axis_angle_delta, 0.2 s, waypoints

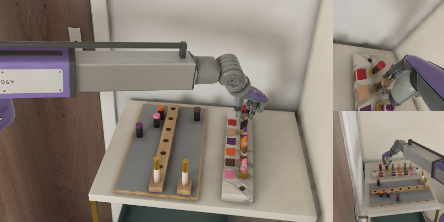R 706 531 909, 0 0 -100, 51 86 0, 17, tips 15 31 122, 25 65 123, 7 62 122, -8 28 64, -17 31 57. Base. Camera 874 -530 1619, -31 77 -55, 93 37 0

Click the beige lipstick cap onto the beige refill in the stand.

position: -0.5 -0.1 2.3; rotation: -0.12 0.11 0.99 0.5; gripper: 3.0; thumb: 0.0 -0.8 0.0; index: -0.1 0.9 0.0; middle: -0.1 0.9 0.0; ring: 0.0 0.0 0.3; little: 0.1 0.0 0.1
base: 0.0 0.0 0.0
